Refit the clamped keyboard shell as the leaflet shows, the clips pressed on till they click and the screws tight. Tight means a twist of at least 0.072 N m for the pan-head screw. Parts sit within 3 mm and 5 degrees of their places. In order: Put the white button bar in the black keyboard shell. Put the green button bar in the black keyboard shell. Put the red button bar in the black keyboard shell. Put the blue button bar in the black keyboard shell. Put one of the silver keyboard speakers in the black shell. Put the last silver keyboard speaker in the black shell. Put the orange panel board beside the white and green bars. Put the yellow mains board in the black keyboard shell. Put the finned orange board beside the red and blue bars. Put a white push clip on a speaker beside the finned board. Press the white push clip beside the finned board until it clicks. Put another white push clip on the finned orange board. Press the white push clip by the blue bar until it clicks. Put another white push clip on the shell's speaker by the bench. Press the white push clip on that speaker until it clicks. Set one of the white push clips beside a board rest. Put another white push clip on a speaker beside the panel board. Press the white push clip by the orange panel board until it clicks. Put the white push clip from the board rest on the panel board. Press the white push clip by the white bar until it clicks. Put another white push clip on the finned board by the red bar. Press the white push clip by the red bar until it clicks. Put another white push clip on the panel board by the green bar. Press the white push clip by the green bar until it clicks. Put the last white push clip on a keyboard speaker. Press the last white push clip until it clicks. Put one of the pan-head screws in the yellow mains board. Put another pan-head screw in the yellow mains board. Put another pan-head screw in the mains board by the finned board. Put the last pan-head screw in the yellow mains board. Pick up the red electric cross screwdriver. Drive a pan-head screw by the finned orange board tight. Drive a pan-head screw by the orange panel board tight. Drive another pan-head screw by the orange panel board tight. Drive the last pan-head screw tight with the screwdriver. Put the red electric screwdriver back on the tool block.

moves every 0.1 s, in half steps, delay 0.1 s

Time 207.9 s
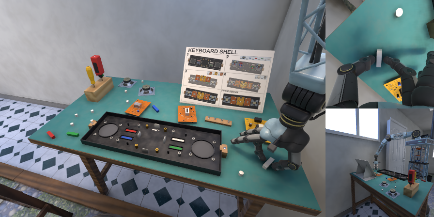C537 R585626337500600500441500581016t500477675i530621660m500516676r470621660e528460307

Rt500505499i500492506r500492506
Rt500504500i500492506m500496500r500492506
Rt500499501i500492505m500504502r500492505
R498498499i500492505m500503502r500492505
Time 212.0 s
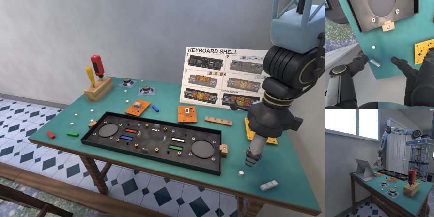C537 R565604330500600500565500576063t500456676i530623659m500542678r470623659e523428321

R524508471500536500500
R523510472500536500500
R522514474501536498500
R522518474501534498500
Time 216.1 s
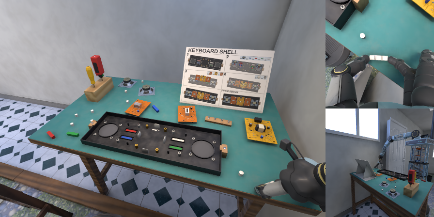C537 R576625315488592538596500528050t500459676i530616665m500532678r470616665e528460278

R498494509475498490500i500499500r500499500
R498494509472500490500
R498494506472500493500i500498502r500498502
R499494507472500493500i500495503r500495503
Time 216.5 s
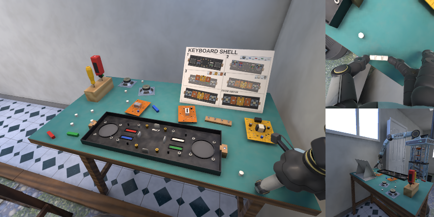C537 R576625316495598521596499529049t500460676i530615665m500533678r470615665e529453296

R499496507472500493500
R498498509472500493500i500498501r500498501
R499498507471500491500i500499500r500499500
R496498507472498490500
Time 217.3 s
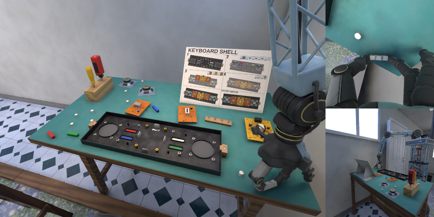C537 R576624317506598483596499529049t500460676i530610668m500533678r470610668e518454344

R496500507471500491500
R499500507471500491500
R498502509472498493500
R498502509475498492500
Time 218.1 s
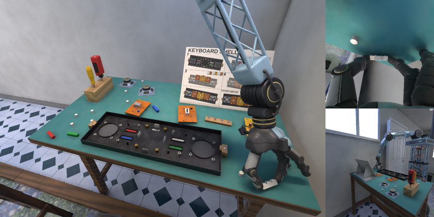C537 R575625319514588455596499529049t500460676i530610668m500533678r470610668e501470373

R497504500510500503500
R497504503513500503500
R498504499516500506500
R500502497516500506500t500502500m500496499
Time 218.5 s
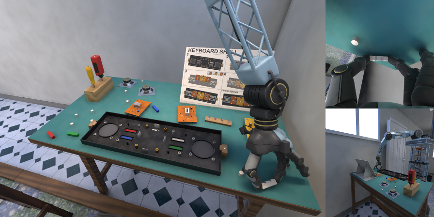C537 R575625320513592462596499530049t500461676i530610668m500533678r470610668e507465365

R501500498512500505500t500501500m500498500
Rt500499500m500501500
hold
Rt500499500m500501500
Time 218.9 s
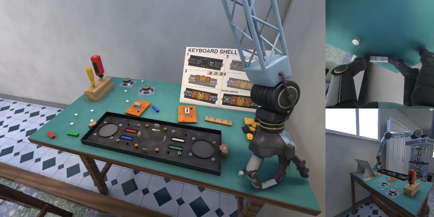C537 R575626320510594468595500530051t500460676i530610668m500534678r470610668e510461360

Rt500498500m500501500
Rt500496500m500503500
Rt500492500i500505497m500509500r500505497
Rt500492500i500509494m500510500r500509494
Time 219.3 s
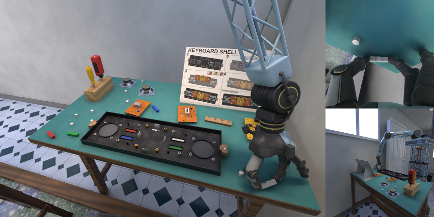C537 R575626320510594468596500530055t500458676i530610668m500536678r470610668e510461360

Rt500493500i500510493m500509500r500510493
R500498500t500498500i500509493m500506499r500509493
R500486500501500498500t500502500i500507495r500507495
R498474499504500501500t500504500m500499500
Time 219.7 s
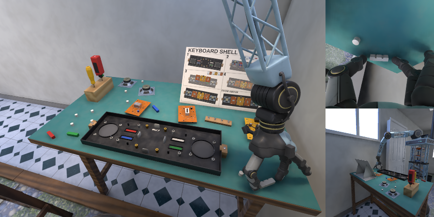C537 R575625320510594469596500530071t500451676i530621660m500546678r470621660e510460360

R498472496515500504500i500502498m500497500r500502498
R499478494525500508500m500496501e548442407
R504480493531500510500e549442387
R502480494531500510500e546450379
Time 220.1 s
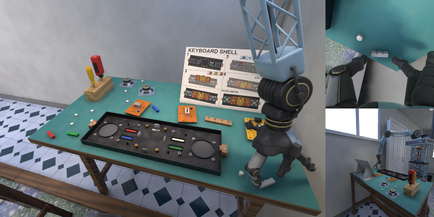C537 R575620320507598481595499530065t500455676i530624657m500544678r470624657e518449344

R501480496529500509500e539460381
R501480498525502508500e530468392
R501488498516502506500e517482429
hold
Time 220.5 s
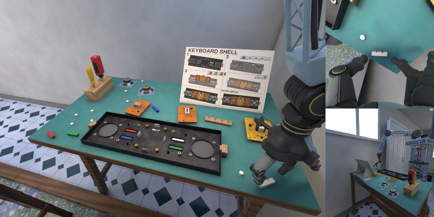C537 R575616319502600499596499529064t500455676i530624657m500543678r470624657e524442324

hold
R499500502
hold
hold
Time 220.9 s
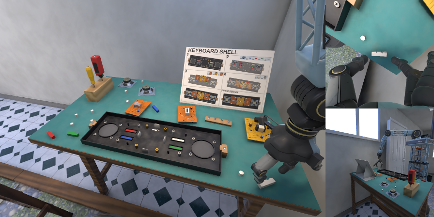C537 R575616319501600500596499529064t500455676i530624657m500543678r470624657e525442323

R500510497512500505500
R501518493526500509500e520520394
R503520484534500510500
R503518487536500509500
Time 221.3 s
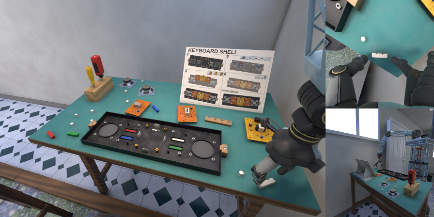C537 R575618319497599512596500529064t500455676i530624657m500543678r470624657e528446306

R499520492538500511500
R501522493538502511500
R502526491525502508500
R501528493513500503500
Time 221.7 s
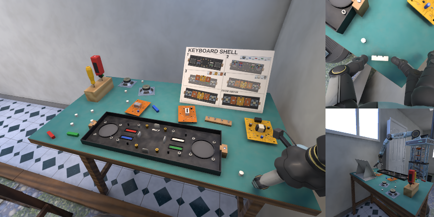C537 R575622317489593536596500529064t500455676i530624657m500543678r470624657e528457284

R499518502504500501500
hold
hold
R498502499t500501500m500498500
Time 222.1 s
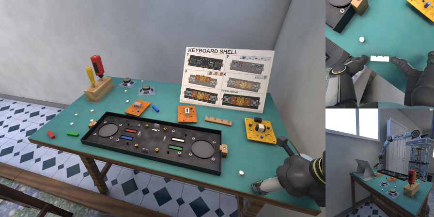C537 R575625317488591539596500529064t500455676i530624657m500543678r470624657e528461283

Rt500505500m500495500
hold
Rt500505500m500495500
Rt500505500m500494500
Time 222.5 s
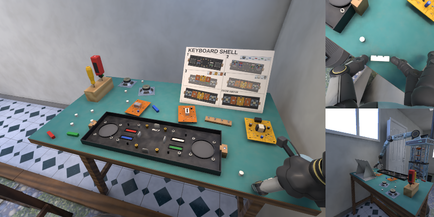C537 R575625317488591539596500529059t500457676i530624657m500540679r470624657e528461282

Rt500505500
Rt500505500m500494500
Rt500505500m500494500
Rt500501500m500498500
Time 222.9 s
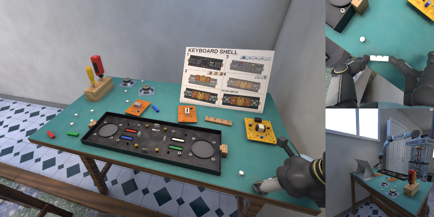C537 R575625317488591539596500529051t500460676i530624657m500535679r470624657e528461282

Rt500503499i500498502m500494498r500498502
Ri500495504r500495504
Rt500504499i500494505r500494505
Ri500493505m500495499r500493505
hold
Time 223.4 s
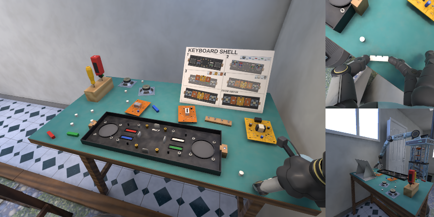C537 R575625317488591539596500529050t500460676i530618662m500534678r470618662e528461283

Ri500495504r500495504
R499502502498500499500
R499500504490500497500
R498496506479500493500i500496503r500496503
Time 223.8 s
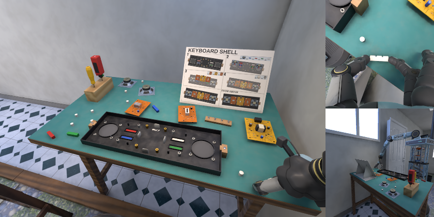C537 R575625317489592536596500528050t500461676i530614665m500534678r470614665e528459285

R499494507476500491500
R499494507474500491500
R498494506472500493500
R498494509472500493500
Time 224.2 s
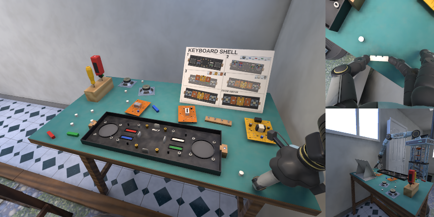C537 R575624318495598519596500528050t500461676i530611667m500534678r470611667e528452302

R498496509474498491500
R499496507472498490500
R498498506471500491500
R498498509472500493500
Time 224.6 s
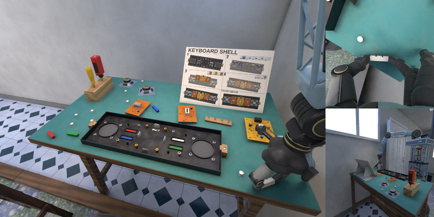C537 R575624319501600500596499528050t500461676i530611667m500534678r470611667e525450325

R498500509472500493500
R498500509472500493500
R498500509472498493500
R498500509471498491500
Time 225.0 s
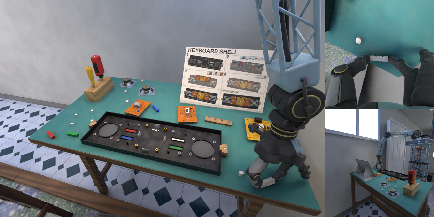C537 R574624320506598481596500529050t500461676i530611667m500534678r470611667e516455349

R498500509471500491500
R498500509472500493500
R498502509474500491500
R499502507474500491500
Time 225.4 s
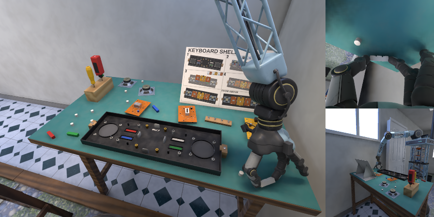C537 R574624321511592462596500529050t500461676i530611667m500534678r470611667e503467370

R498502506481500495500
R499504504
R500504500500498500500
R500504500507498501500
